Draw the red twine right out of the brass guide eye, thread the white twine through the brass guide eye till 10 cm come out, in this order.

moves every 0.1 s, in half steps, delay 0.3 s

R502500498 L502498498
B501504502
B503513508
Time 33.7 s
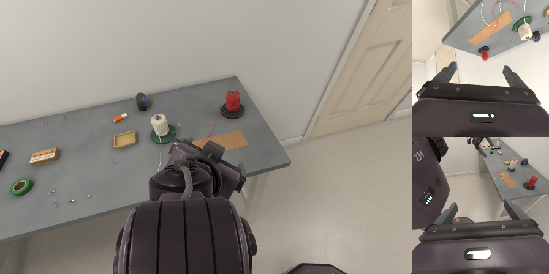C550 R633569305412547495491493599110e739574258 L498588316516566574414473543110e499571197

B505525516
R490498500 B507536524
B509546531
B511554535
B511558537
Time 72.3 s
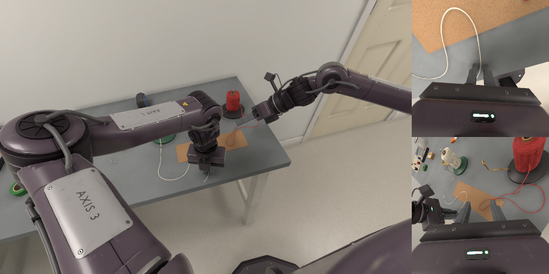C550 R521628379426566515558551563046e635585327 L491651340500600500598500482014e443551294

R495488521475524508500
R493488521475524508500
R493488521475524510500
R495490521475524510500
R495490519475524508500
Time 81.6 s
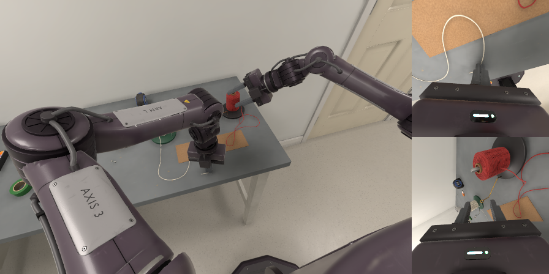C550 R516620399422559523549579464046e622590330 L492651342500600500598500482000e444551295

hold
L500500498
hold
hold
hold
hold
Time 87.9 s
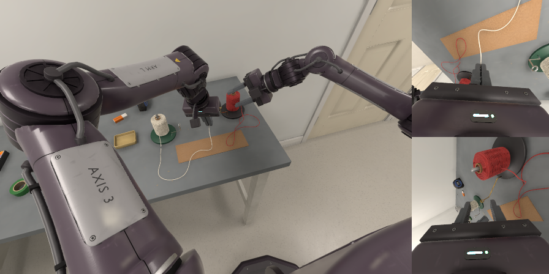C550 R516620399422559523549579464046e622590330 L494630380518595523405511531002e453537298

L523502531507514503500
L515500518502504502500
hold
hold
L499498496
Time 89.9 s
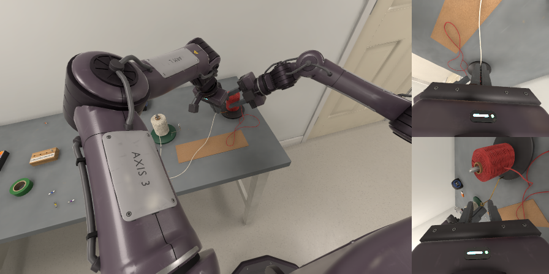C550 R509625400422559522549579463030e616590331 L502629395521594527420500560002e465539306

R495502497500500500497
hold
R502498498500500500497
R502498498
hold
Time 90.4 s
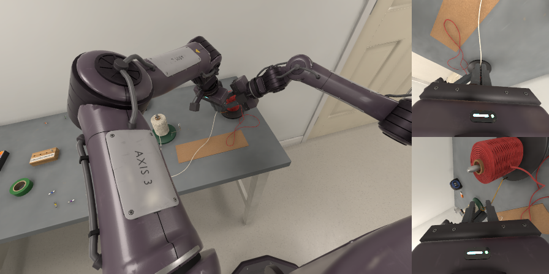C550 R505627401422559522549579463024e612590332 L503629395521594527420500560002e465539306

hold
L499498496
R501498496 L497498496
hold
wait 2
R500498498500500500497
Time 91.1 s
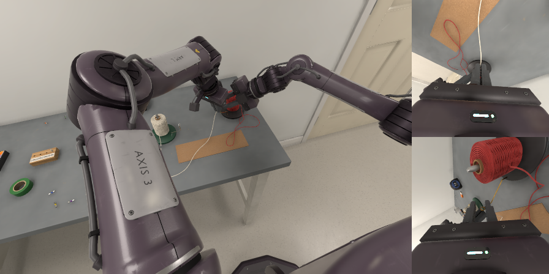C550 R506627401422559522549579463021e612590332 L502628395521594527420500560002e465539306

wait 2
R501498496
R501498496500500502497
hold
R502498498500500500497
hold
R500498498502500500497
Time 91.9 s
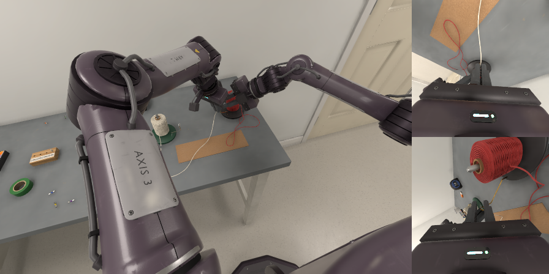C550 R506627401422559522549579463015e612590331 L502628395521594527420500560002e465539306

hold
R502500498500500500497
R502498498
hold
hold
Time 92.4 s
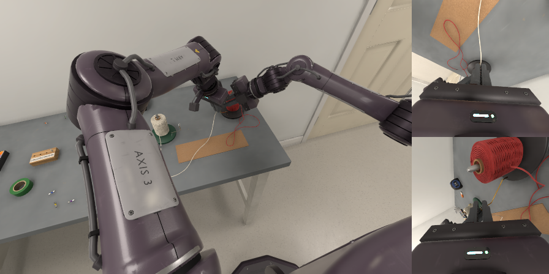C550 R505627401422559522549579464002e612590332 L502628395521594527420500560002e465539306

hold
hold
L499498496500500500522
hold
hold
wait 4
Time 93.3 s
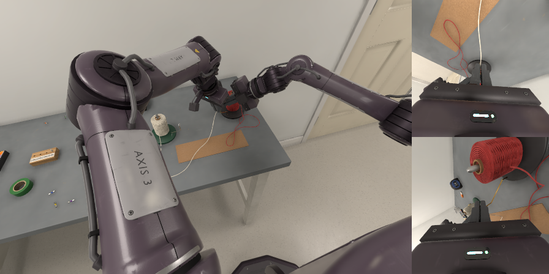C550 R505627401422559522549579464002e612590332 L502628395521594527420500560017e465539306

hold
R512500500500504500500 L499488494504500497500
R529502505500510498500 L494470489513496492500
R544504509500514498500 L484456478520492488500
R548506510500516498500 L476450468524492486500
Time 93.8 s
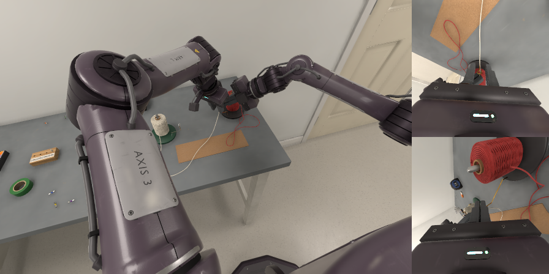C550 R506627401422559523549579463001e613591331 L502628395521594528420500560024e464539305

R550514510500516498500 L471452462526492483500
R554522509500518498500 L469456459525492482500
R560528508498520498500 L466460457525492482500
R562530508498520500500 L468462457526492483500
R558528506500520500500 L473464460522492486500
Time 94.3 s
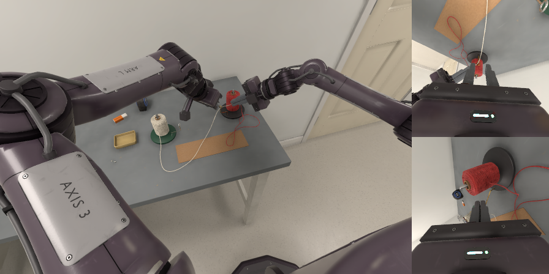C550 R520631405428560534544578455001e623594328 L495616386530582549416499554024e441537287

R547522504500516498500 L481472469516494489500
R533514503500510498500 L487484482511496492500
R516508501 L495494493
R504502499500502500500
hold
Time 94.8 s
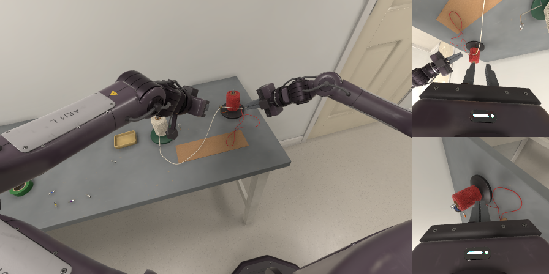C550 R533638406435562544537577448001e632598322 L489608378535567565412500548024e427542268

hold
hold
R502498498
L502498498
hold
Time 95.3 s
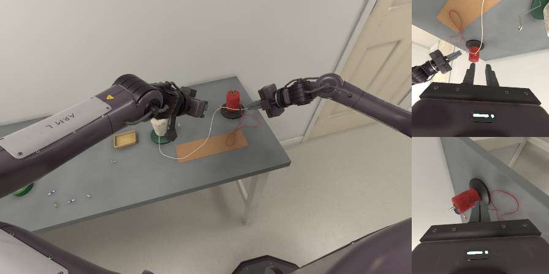C550 R534638407435562545537577448001e632598322 L489608378536567565412500548024e427543268

hold
R500498498500500500539
hold
R502498498
hold
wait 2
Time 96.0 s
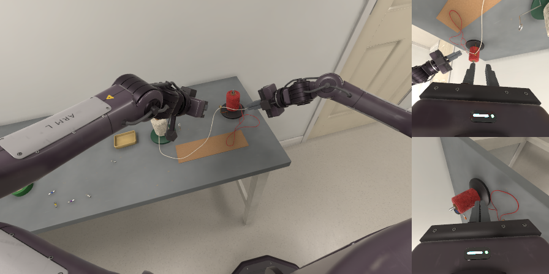C550 R533638407435562545537577448014e632598322 L489608378535567565412500548024e427543268

R507490493
R518478485
R532462476
R544448470
R549444467
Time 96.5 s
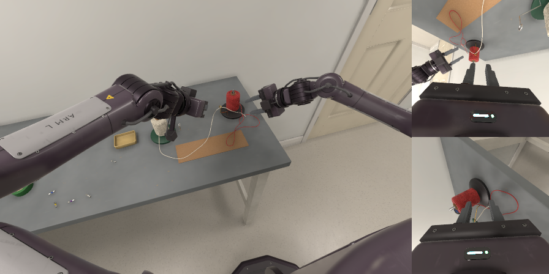C550 R534637406435562545537577448040e634597321 L489608378536567565412500548024e427543268

R545446466
R538454471
R529464479
R516478487
R507490495
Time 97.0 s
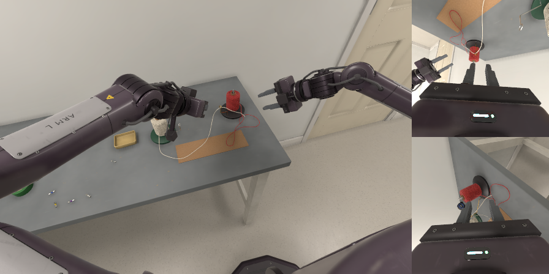C550 R546623398435562545537577448040e647592316 L489608377536567565412500548024e427543268

R502496498
hold
hold
hold
hold
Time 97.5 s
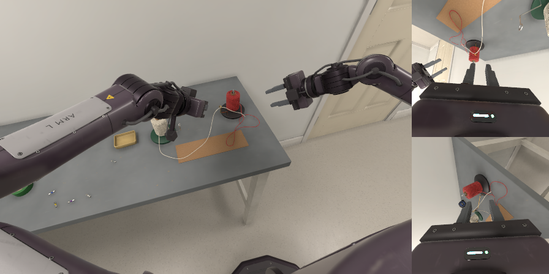C550 R549620396435562545537577448040e649591316 L489608378535567565412500548024e427543268

hold
hold
hold
hold
hold
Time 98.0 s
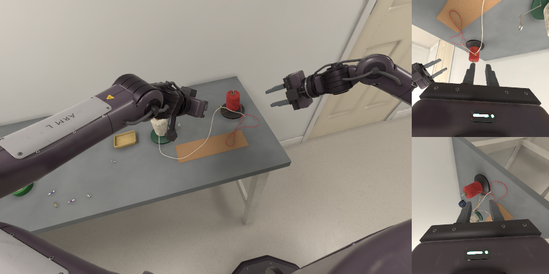C550 R549620396435562545537577448040e649591316 L489608378535567565412500548024e427543268

hold
hold
hold
hold
hold
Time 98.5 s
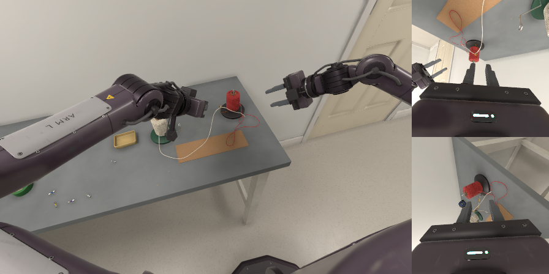C550 R549620396435562545537577448040e649591316 L489608378535567565412500548024e427543268

done
